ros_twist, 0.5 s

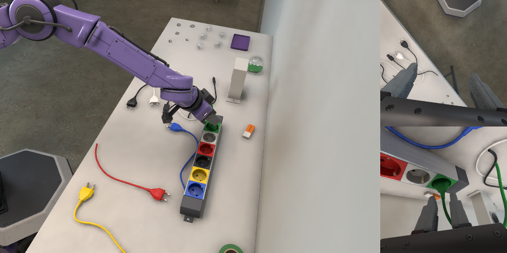R 685 -544 86, 62 -2 -78, 2 100 -1, 25. L 483 -84 343, 0 0 -100, 0 100 0, 94. Camera 272 -1014 709, 39 55 -74, 85 -52 6

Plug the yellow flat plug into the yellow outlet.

right_twist: {linear: {x: -0.142, y: -0.010, z: 0.088}, angular: {x: 0.41, y: 0.02, z: -0.34}}
right_gripper: {position: 0.031}
left_twist: {linear: {x: 0.000, y: 0.000, z: 0.000}, angular: {x: 0.00, y: 0.00, z: 0.00}}
left_gripper: {position: 0.094}
